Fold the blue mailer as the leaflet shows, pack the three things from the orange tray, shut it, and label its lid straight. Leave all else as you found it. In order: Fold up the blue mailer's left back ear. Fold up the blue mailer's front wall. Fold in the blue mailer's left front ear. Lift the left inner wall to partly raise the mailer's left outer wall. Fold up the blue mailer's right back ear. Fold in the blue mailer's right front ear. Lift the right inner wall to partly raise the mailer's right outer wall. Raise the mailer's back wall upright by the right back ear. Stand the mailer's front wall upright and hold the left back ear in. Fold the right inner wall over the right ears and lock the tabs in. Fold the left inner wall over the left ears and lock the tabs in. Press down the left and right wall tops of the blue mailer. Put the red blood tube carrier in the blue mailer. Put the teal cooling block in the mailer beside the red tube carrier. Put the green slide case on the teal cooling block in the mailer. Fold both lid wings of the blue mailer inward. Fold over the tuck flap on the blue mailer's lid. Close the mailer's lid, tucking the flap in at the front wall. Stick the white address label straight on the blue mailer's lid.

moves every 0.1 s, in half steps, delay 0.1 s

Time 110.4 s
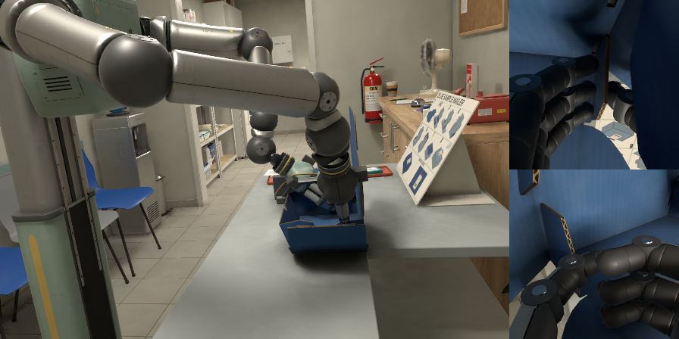C512 R540573466518582554507444583000t500500645i523511608m500511608r477511608e460492402 L544583519577563493509501600003t500515645i523494647m500494646r477494647e503478579

Lt500470482i500513493m500513493r500515492
Lt500472483
Lm500513494r500515492
L501504497500498494500
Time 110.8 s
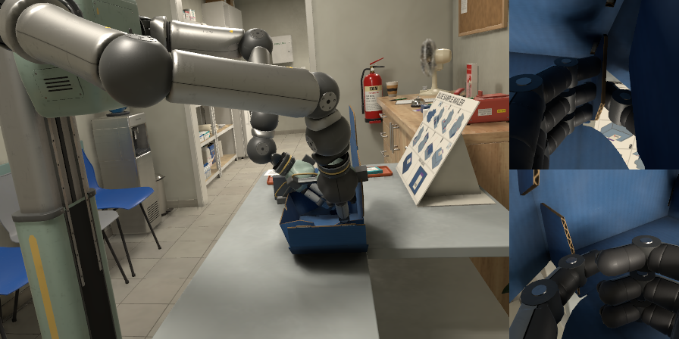C512 R540573466518582554507444583000t500500645i523511608m500511608r477511608e460492402 L544583520577564493508500600000t500511644i523497645m500496645r477495646e503479579

L500506494500490496500
L499508487498480496500
L499510483499474498500
L501512487500474500500
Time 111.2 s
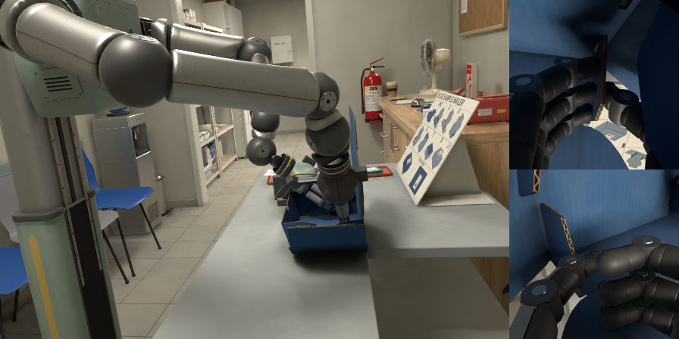C512 R540573466518582554507444583000t500500645i523511608m500511608r477511608e460492402 L544583518577563500499501600000t500511644i523497644m500496645r477495645e501485579

L501514487501474502500
Rt500487505 L502516488499474503500e475562461
L502518488499474503500e476554454
L501520491500474504500e475550452
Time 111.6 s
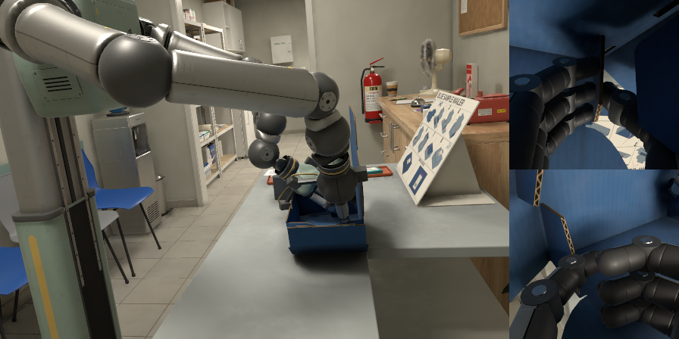C512 R540573466518582554507444583000t500500645i523511608m500511608r477511608e460492402 L545583515575565514481501598000t500510644i523496645m500496645r477495645e497499575

L499522498502482504500
hold
hold
R493484499
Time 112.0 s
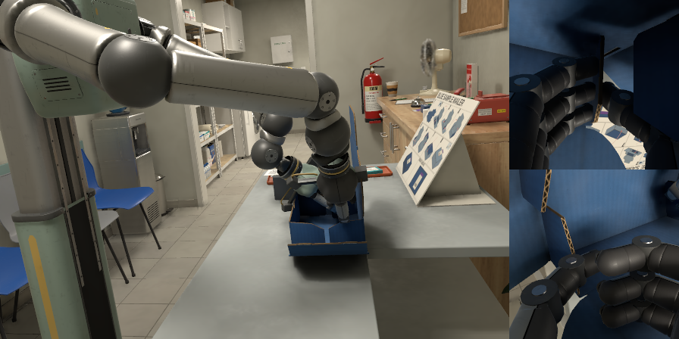C512 R540573466518582554507444583000t500500645i523511608m500511608r477511608e460492402 L545583514573565520473501596000t500510643i523496645m500496645r477495645e494504570

R490448491501500502500
R485422474506500498500t500495502
R469424452508500494500t500507498
R462440431510500493500t500510496
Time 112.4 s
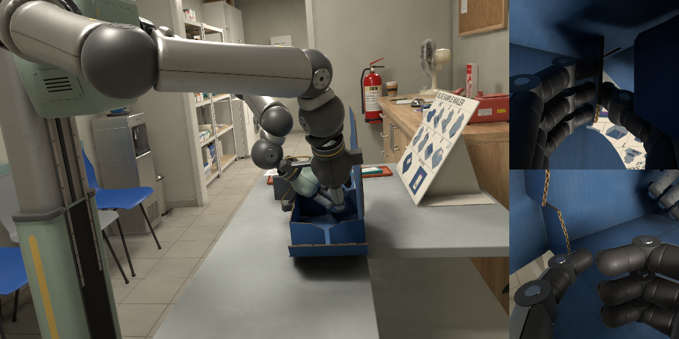C512 R536561462519581555507443582003t500490649i523511608m500511608r477511608e457489397 L545583514573566520473501596000t500510643i523496645m500496645r477496645e494505570

R460462415513498495500
R466490408514498496500e445484456
R468508403513498499500
R471516406511498500500
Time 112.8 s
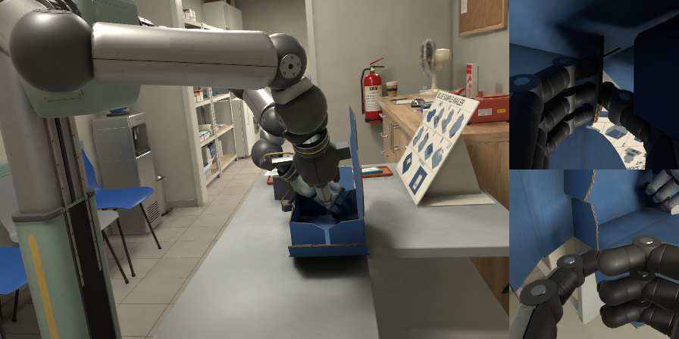C512 R528555443522575562504436576000t500499645i523511608m500511608r477511608e442484384 L545583514573565520473501596000t500510643i523496645m500496645r477496645e494505570

R473518410511498500500
R484512446t500501500
R496504484
hold
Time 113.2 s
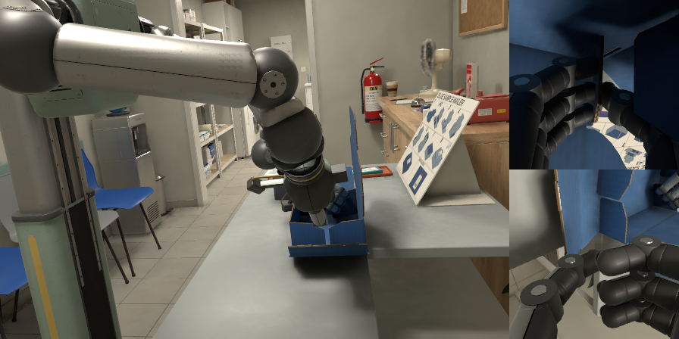C512 R523557427521571567502431572000t500499645i523511608m500511608r477511608e435483380 L545583514573565520473501596000t500510643i523496645m500496645r477496645e494504570

hold
hold
hold
R502500506
hold
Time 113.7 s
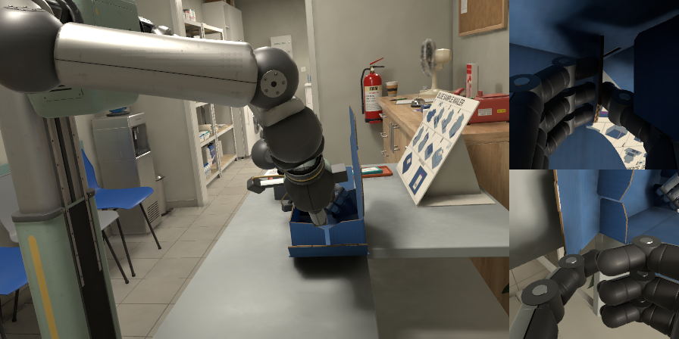C512 R523557428521571567503431572000t500500645i523511608m500511608r477511608e435483380 L545583514573565520473501596000t500510643i523496645m500496645r477496645e494504570

hold
hold
Rt500496501i500501504m500501504r500501504
Rt500478506i500509521m500510521r500509521
Rt500453507i500533537m500534537r500533537
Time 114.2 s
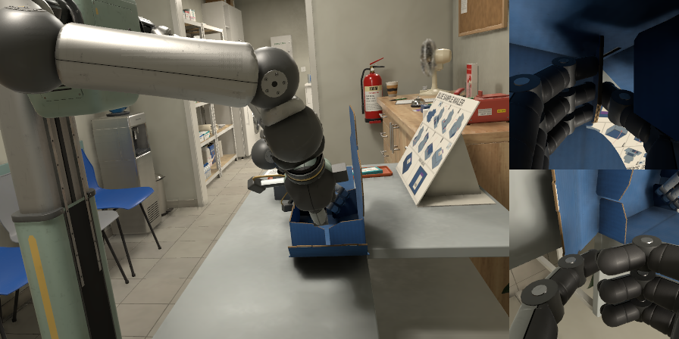C512 R523557428521571567502431572000t500498646i523512611m500511611r477512611e436484380 L545583514573565520473501596000t500510643i523496645m500496645r477496645e494504570

Rt500438501i500550533m500550533r500550533
Rt500443494i500552516m500552516r500552516
Rt500461492
hold
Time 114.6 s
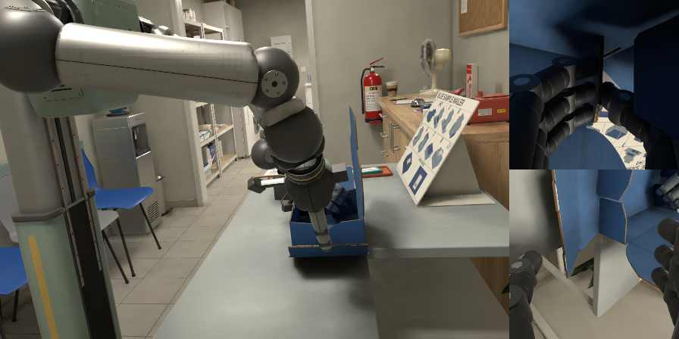C512 R523557428521571567502431572119t500432648i523569647m500569648r477569648e436484381 L545583514573565520473501596000t500510643i523496645m500496645r477496645e494504570

Ri500505499m500505499r500505499
hold
R500514494t500502499i500496500m500497500r500496500
R500540480t500506499i500492500m500492500r500492500
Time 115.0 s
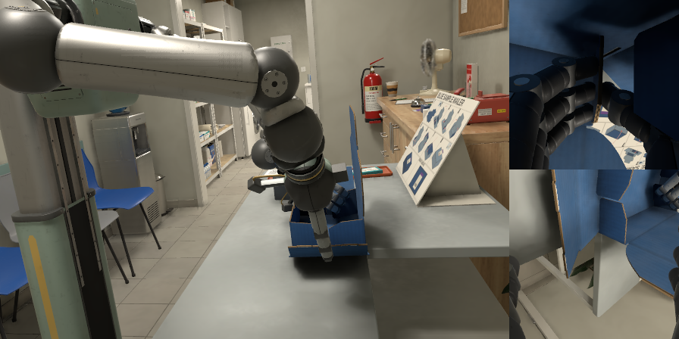C512 R523558428521571567502431572126t500426646i523574646m500574647r477574646e436484380 L545583514573565520473501596000t500510643i523496645m500496645r477496645e494504570

R501562471499500498500t500509499i500489500m500490500r500490500
R499568466t500510500i500490500m500489500r500490500
R496562465494500500500t500509500i500490500m500490500r500490500
R497552467484502503500t500508500i500490500m500489500r500489500
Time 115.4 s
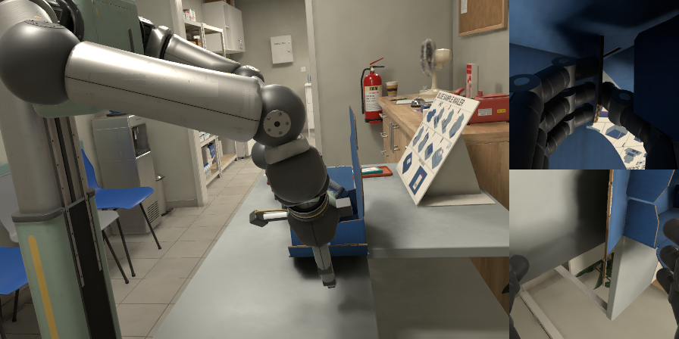C512 R523570421522571567502431573107t500436645i523561647m500561647r477561647e438487383 L545583514573565520473501596000t500510643i523496645m500496645r477496645e494504570

R496542469469504504500t500506500i500489500m500489500r500489500
R494532476456506508500t500506500i500489500m500489500r500489500
R496524484451508508500t500507500i500489500m500489500r500489500
R498516496461506506500t500508500i500488500m500489500r500489500
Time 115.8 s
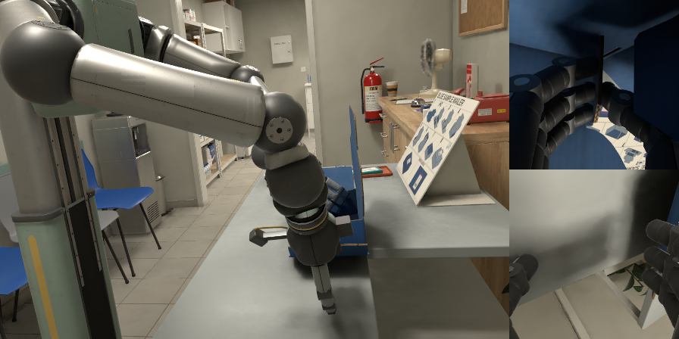C512 R522580414520587546507452588087t500443646i523548647m500548647r477548647e439488383 L545583514573565520473501596000t500510643i523496645m500496645r477496645e494504570

R500510511478504505500t500509500i500488500m500489500r500488500
R505506526t500510500i500488500m500489500r500488500
R507502536502498499500t500510500i500489500m500488500r500488500
R506498539506498498500t500510500i500495500m500495500r500495500e510500504
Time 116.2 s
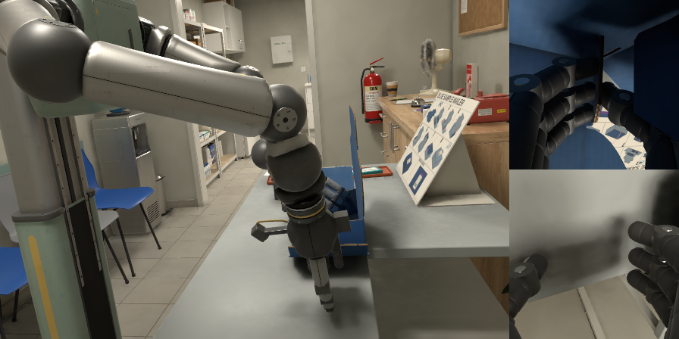C512 R522582417519592533510465593065t500453646i523534647m500535647r477534647e440487384 L545583514573565520473501596000t500510643i523496645m500496645r477496645e494504570

R506494541518498497500t500509500i500496500m500495500r500496500
R511488547539494494500t500510500
R512482549547494493500t500511500r500498500
R511476545541494494500t500504499i500497499m500496499r500497499
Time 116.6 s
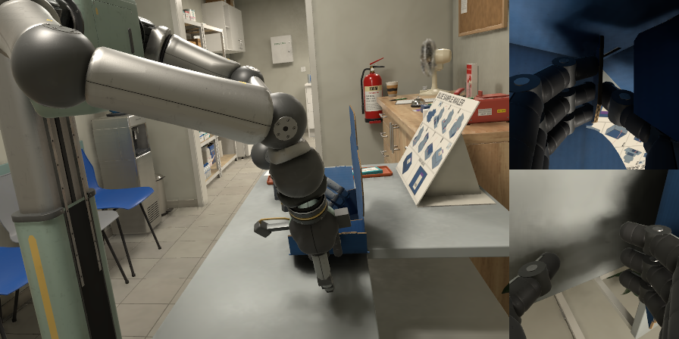C512 R524580426520583551506447584048t500463646i523529647m500529647r477528647e441489385 L545583514573565520473501596000t500510643i523496645m500496645r477496645e494505570

R507472543526496495500t500513496i500492498m500492498r500493498
R507468543t500504499i500499500m500500499r500501500
R508466551t500502500i500502500m500502500
R509466563i500504501m500504501
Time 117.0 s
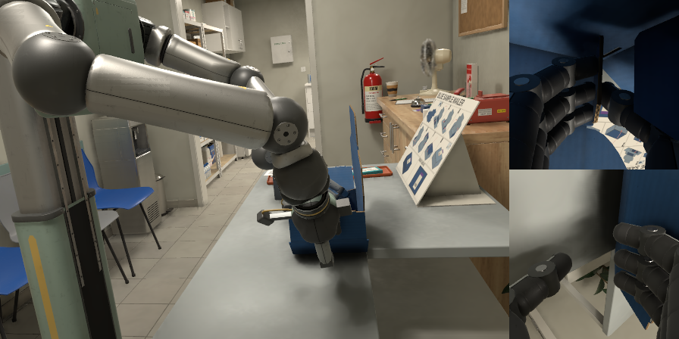C512 R526573437521574564502434575037t500471644i523526646m500526646r477526646e441491385 L545583514573565520472501596000t500510643i523496645m500496645r477496645e494505570

R513470573
R512480571r500502500
R511490567r500501500
R509500563502500499500
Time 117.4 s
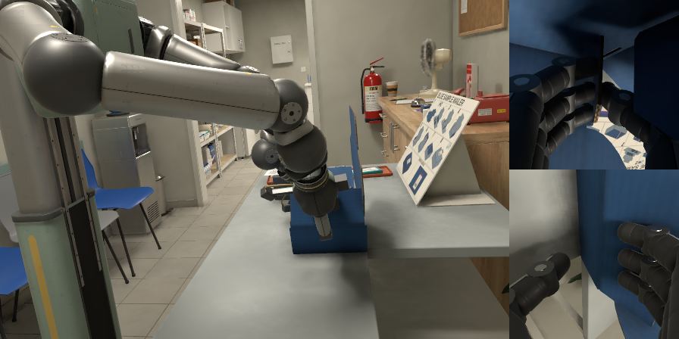C512 R528568451521574564502434575040t500470645i523527646m500528647r477528646e443491387 L545583514573565520472501596000t500510643i523496645m500496645r477496645e494505569

R508506560
R507510552
R503514544i500504501
R498518542i500507502
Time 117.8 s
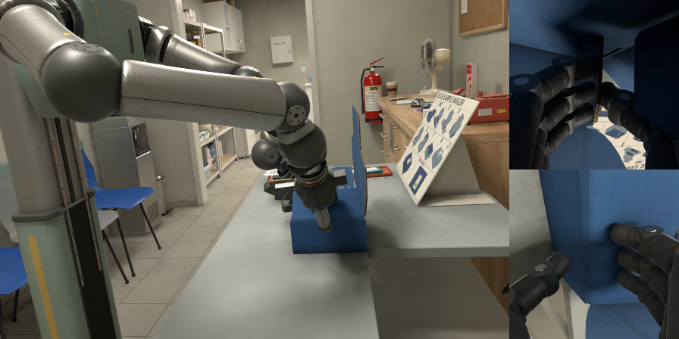C512 R529569462521573565502433575040t500470645i523522645m500528647r477528646e446494391 L545583514573565521472501596000t500510643i523496645m500496645r477496645e494505569

R497520534486502504500i500508502e520502516
R499518524464506507500i500506502e538484523
R501516523449506508500e555478538
R503518523443508509500i500501501e570480557
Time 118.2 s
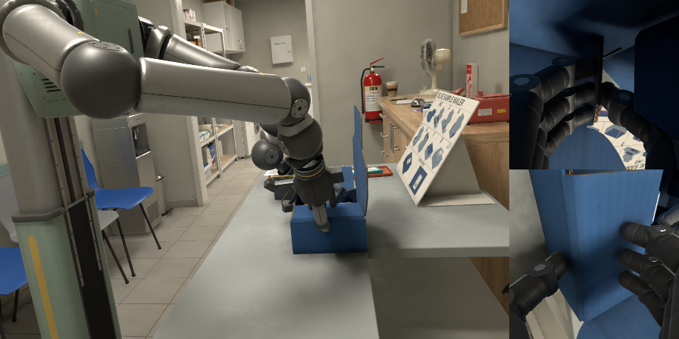C512 R529572467520583551506447584040t500470645i523531647m500528647r477528646e451494394 L545583514573565521472501596000t500510643i523496645m500496645r477496645e494505569

R504520520439508510500m500499500e580478577
R503522516439508510500t500505499i500496499m500497499r500498499e584478597
R504524514439508509500t500506499i500495499r500497500e582476613
R504524514441506510500i500496499e579466630
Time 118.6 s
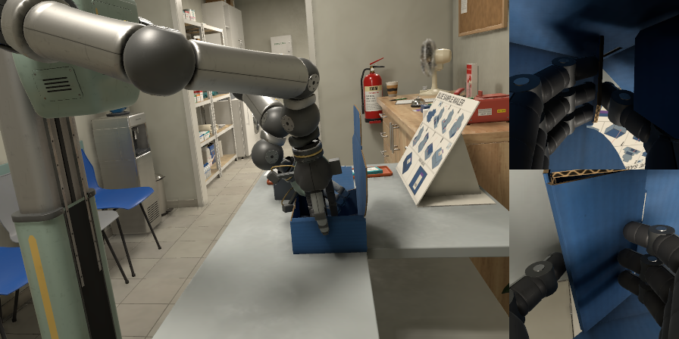C512 R530577469515598510515488598040t500469645i523531647m500527646r477527646e467489409 L545583514573565521472501596000t500510643i523496645m500496645r477496645e494505569

R505522511447506509500t500507499i500498500r500498500e566466635
R503520507455506506500t500508498e547478628
R502514506467504503500t500509498m500499500r500498499e528488597
Rt500510498i500499500m500498500
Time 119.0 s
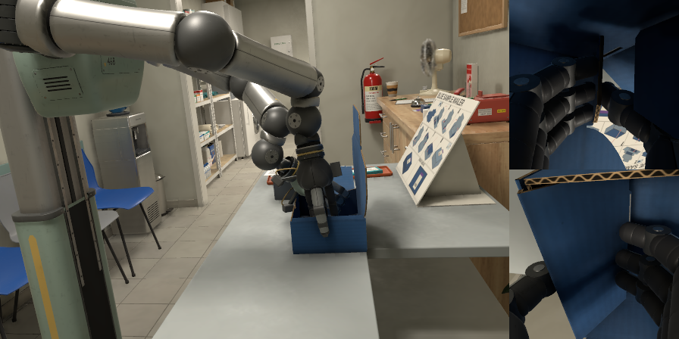C512 R530581469510596474519524595039t500469645i523529646m500525646r477525646e481483436 L545583514573565521472501596000t500510643i523496645m500496645r477496645e493505569

R502504504t500509499m500499501r500499500
Rt500508499
Rt500507499r500501501
Rt500505499m500501500
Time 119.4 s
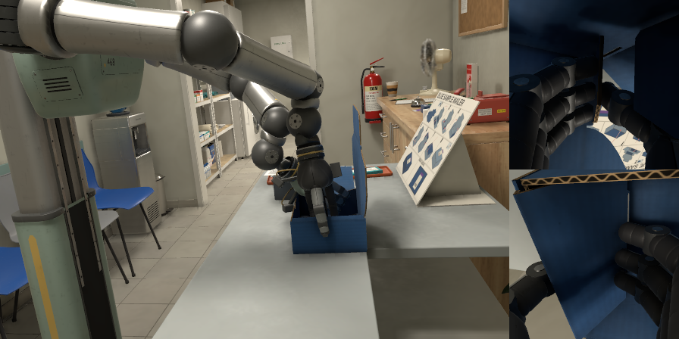C512 R530581469509595471519527594038t500469645i523528646m500525646r477524646e482482441 L545583514573565521472501596000t500510643i523496645m500496645r477496645e494505569

R502504504t500513497i500496499m500497499r500498499
R501504502502500499500t500516496i500495499m500496499r500496499e502492499
R502504499t500517496i500494499m500494499r500495499e500490496
R501504502503500501500t500517495i500494499m500494499r500495499e503490501
R501504502t500517495i500493499m500493499r500495499e499492498
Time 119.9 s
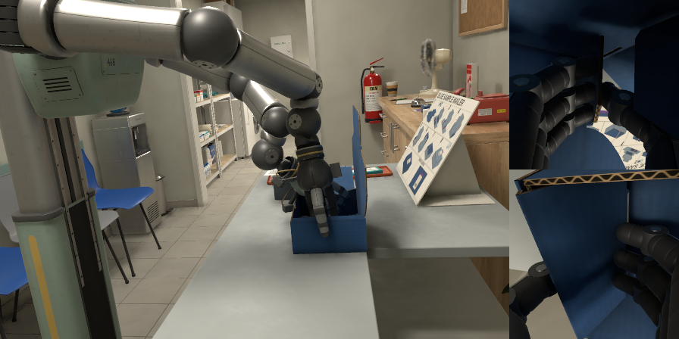C512 R530581469510595471519526594034t500472644i523526646m500524646r477522645e482481440 L545583514573565521472501596000t500510643i523496645m500496645r477496645e493505569

R501504502504498500500t500517495i500493499m500493499r500495499e499492492
Rt500518495m500493499r500495499e500490494
R502506504t500518495i500494499m500493499r500495499
R502504504502500499500t500518494i500494499m500493498r500495499e498494496
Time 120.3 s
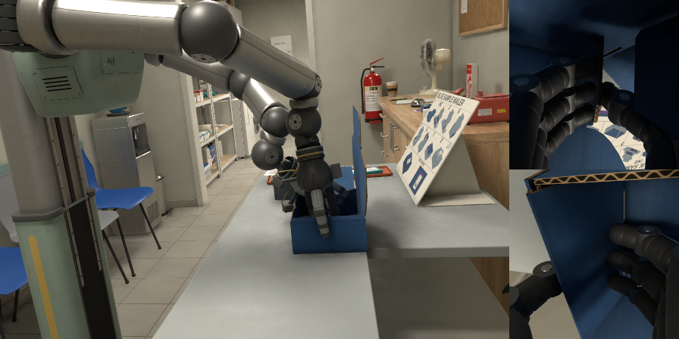C512 R530581468510596473519525595024t500477643i523520645m500519646r477517645e482478439 L545583514573565521472501596000t500510643i523496645m500496645r477496645e494505569

R502504504504500500500t500519494i500494499m500493498r500494499e500492494
R502504504508498499500t500519493i500494498m500493498r500494498
R502504504513498499500t500520493m500493498r500493498
R501502502516498497500t500520492i500494498m500492498r500492498
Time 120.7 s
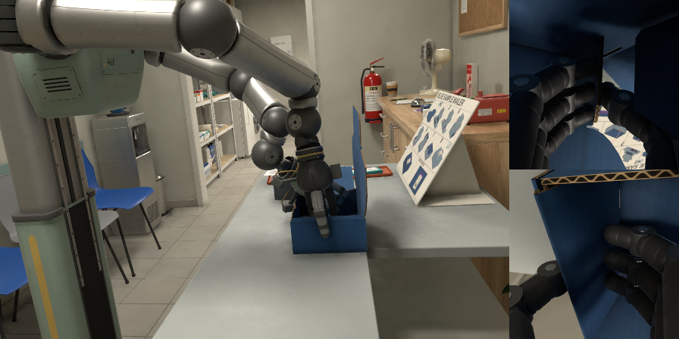C512 R530581467510596476519522596018t500481643i523517645m500516645r477515645e482477436 L545583514573565521472501596000t500510643i523496645m500496645r477496645e494505569

R499502498523496497500t500520492i500494498
R498502496529496496500i500493498m500491497r500491497
R498502496533496495500t500520492i500492498m500489496r500489496e464514420
R499502498533496495500t500520492i500490497m500488496r500488495
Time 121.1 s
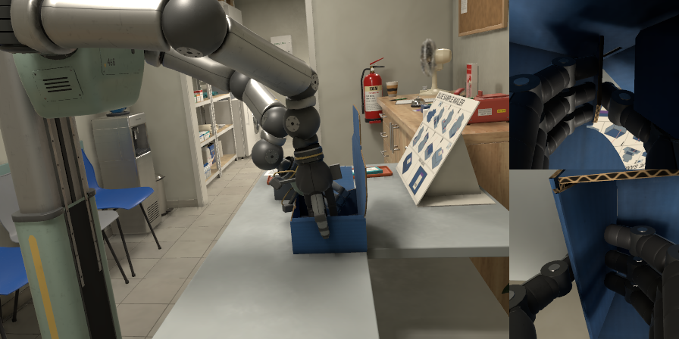C512 R529581466513599491517507598014t500484642i523517645m500516646r477515645e478476424 L545583514573565521472501596000t500510643i523496645m500496645r477496645e493505569

R501504497533494495500m500487496r500487495
R501504497533494495500t500519491i500489496m500487495r500486494
R499504498533496497500t500519491m500486494
R500504500531496496500i500488495m500485493r500485493
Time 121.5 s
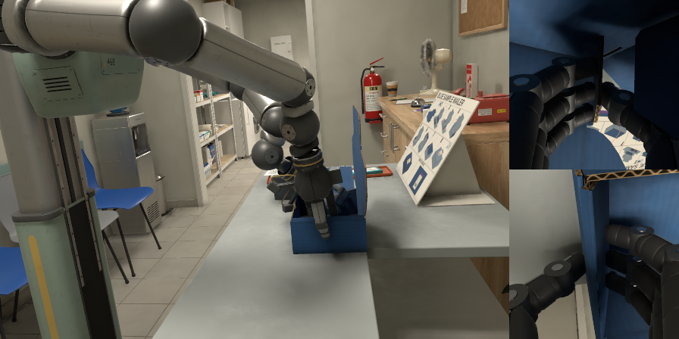C512 R529580465517597515513483598011t500487642i523517645m500516646r477515646e469479409 L545583514573565521472501596000t500510643i523496645m500496645r477496645e494505569

R500504500528496495500
R501504502524496496500t500518492i500487495m500484493r500483492
R501502502521498498500
R502502504513498499500
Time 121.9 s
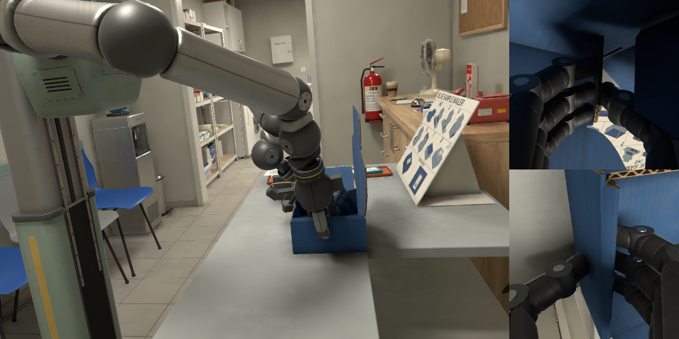C512 R529581465519592534510464593009t500489640i523517646m500516646r477515646e462482400 L545583514573565521472501596000t500510643i523496645m500496645r477496645e494505569

Rt500516494i500486494m500483492
R500502506504500498500
hold
hold
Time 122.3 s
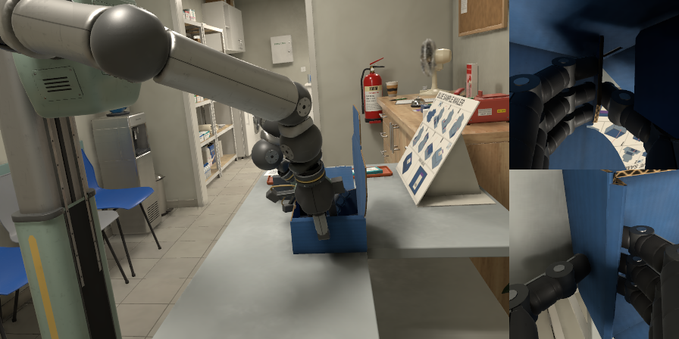C512 R529581465519590539509459591009t500489640i523517646m500516646r477515646e460483399 L545583514573565521472501596000t500510643i523496645m500496645r477496645e494505569

R502502504508498499500t500515495r500481491
R502502504513498499500
R501500502514498498500
R502500504512498497500
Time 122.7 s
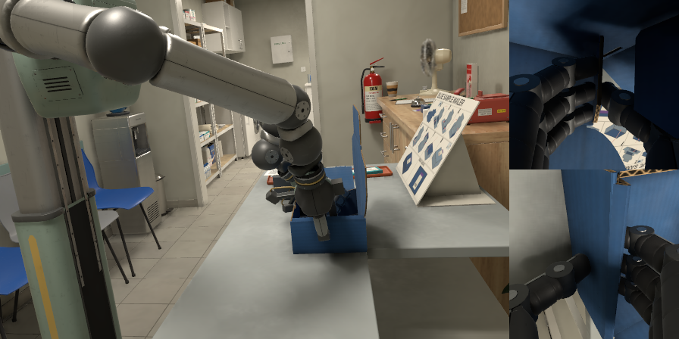C512 R529581464520588542508455589009t500489640i523517646m500516647r477515646e459484398 L545583514573565521472501596000t500510643i523496645m500496645r477496645e494505569

Rt500514496r500481490
hold
hold
R501500508488502503500t500513497m500482492r500480490
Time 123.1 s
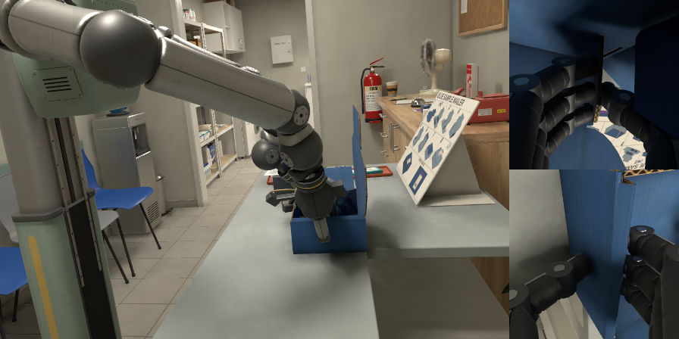C512 R529581464520586546507452587009t500489640i523517646m500516647r477515646e457485396 L545583514573565521472501596000t500510643i523496645m500496645r477496645e494505569

R502500510474504505500
R501500513467506505500
R501500513466506506500
R502502510464504507500
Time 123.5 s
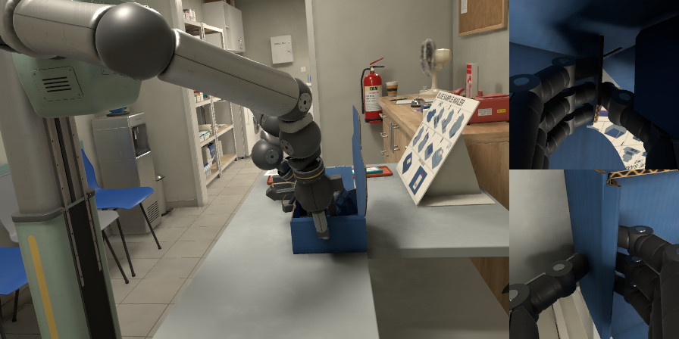C512 R529580465519593531511467594009t500488641i523516646m500515646r477514646e463482401 L545583514573565521472501596000t500510643i523496645m500496645r477496645e494505569

R502504510464504507500t500517493m500485492e550482568
R502504510464506507500e549484575
R501504508464506507500t500519492i500490496m500486494r500484492e545492581
R501504508463506505500e541496587
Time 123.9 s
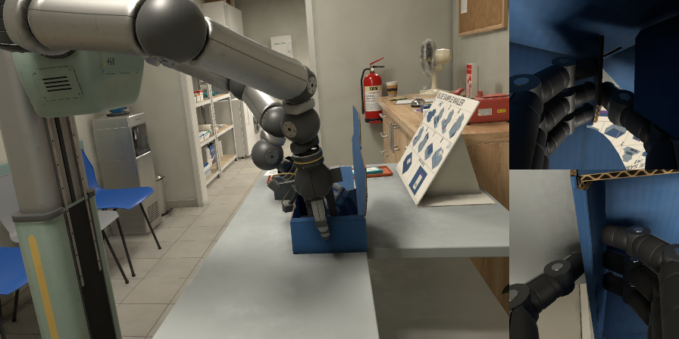C512 R529580466515599504515494599009t500485643i523513644m500512645r477512644e473478415 L545583514573565521472501596000t500510643i523496645m500496645r477496645e493505569

R501504508467504505500
R501504502494500500500t500522490i500493497m500489495r500487493
R501504497520498496500
R500504494533496495500t500526487i500492497m500488495r500486493
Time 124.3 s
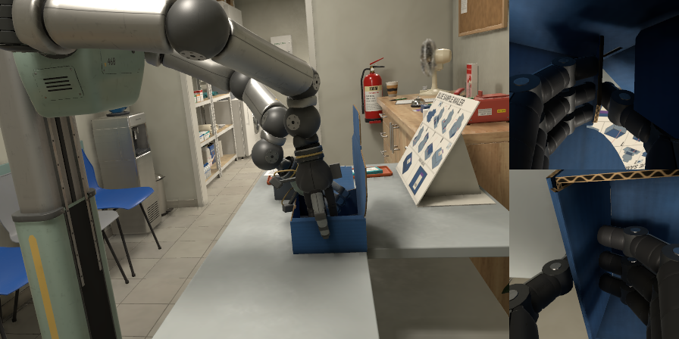C512 R529580466512598486517512598010t500483644i523511644m500511644r477510643e479477427 L545583514573565521472501596000t500510643i523496645m500496645r477496645e493505569

R500504494537496495500
R500504496537496495500
R500506496539496494500t500523490i500490497m500486494r500484493
R501506497538494493500t500521491i500489496r500483492
